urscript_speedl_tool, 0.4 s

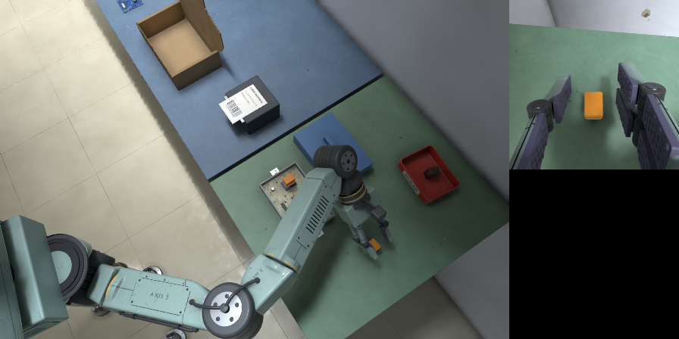R 220 912 163, 44 69 -57, -79 0 -61, 44. Base. Camera 992, -7 93 36, 100 8 0

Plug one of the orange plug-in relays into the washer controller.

speedl(in_tool([-0.061, 0.001, 0.055, 0.01, 0.00, -0.01]), a=5)
rq_move(161)
set_base([0.000, 0.000, 0.000])
